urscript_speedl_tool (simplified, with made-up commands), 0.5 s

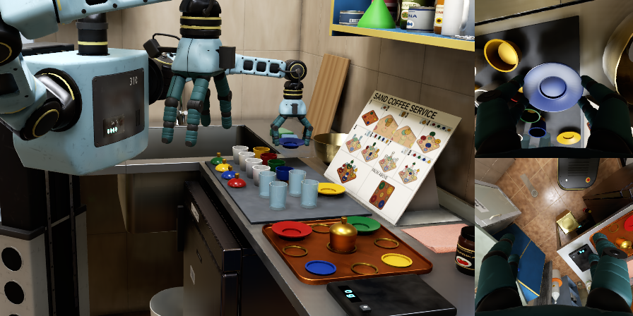R -52 191 861, 0 100 0, 37 0 93, 112, tips 19 -66 131, 19 66 131, -19 66 131, -19 -66 131. L 183 434 1795, 1 100 -6, 100 -1 8, 78, tips 19 45 131, 19 -49 131, -19 -47 131, -19 46 131. Base. Camera 526, 1 27 96, 100 -3 0

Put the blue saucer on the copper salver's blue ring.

right: speedl(in_tool([0.000, -0.001, 0.000, 0.00, 0.00, 0.00]), a=5)
right: rq_move(0)
right: set_thumb([0.000, 0.000, 0.000])
right: set_index([0.000, 0.000, 0.000])
right: set_middle([0.000, 0.000, 0.000])
right: set_ring([0.000, 0.000, 0.000])
left: speedl(in_tool([-0.239, -0.016, -0.018, 0.01, -0.01, 0.19]), a=5)
left: rq_move(111)
left: set_thumb([0.000, 0.000, 0.000])
left: set_index([0.000, 0.000, 0.000])
left: set_middle([0.000, 0.000, 0.000])
left: set_ring([0.000, 0.000, 0.000])
set_base([0.000, 0.000, 0.000])
